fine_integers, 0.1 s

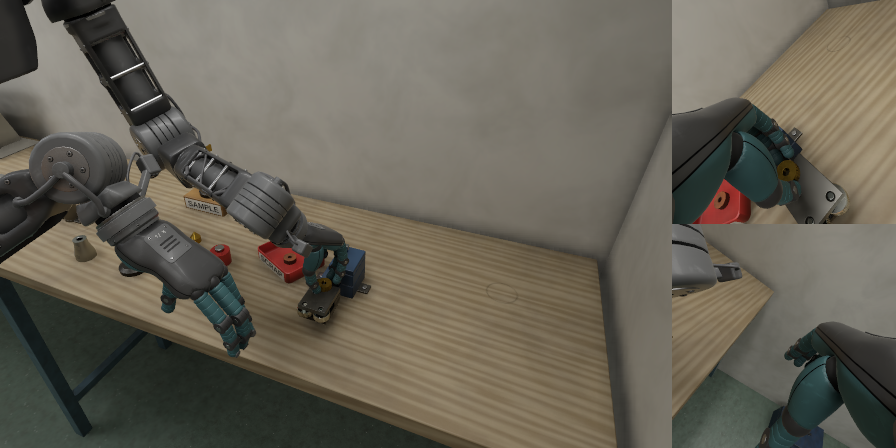R 459 -22 200, 0 0 -100, 100 0 0, 96, tips 15 -12 123, 21 106 124, 4 106 125, -13 107 122. L 506 221 80, 2 -1 -100, -34 -94 1, 27, tips 15 -26 124, 23 -68 126, 7 -68 125, -10 -40 66. Base. Camera 763 -308 597, -34 76 -56, 92 40 -1
45881,-2242,20023,22199,22219,2,9600,1494,-1204,12306,2112,10566,12424,394,10633,12532,-1255,10669,12162,50588,22120,7980,30843,-5424,312,2738,1521,-2557,12428,2327,-6769,12556,657,-6821,12544,-1010,-4023,6600,0,0,0

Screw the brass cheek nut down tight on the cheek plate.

45874,-2273,20002,22203,22226,0,9600,1492,-1200,12307,2112,10562,12425,393,10631,12533,-1256,10666,12164,50619,21988,7966,31139,-3607,139,2174,1523,-2852,12422,2323,-6517,12547,655,-6572,12537,-1000,-4003,6577,-8,-1,0
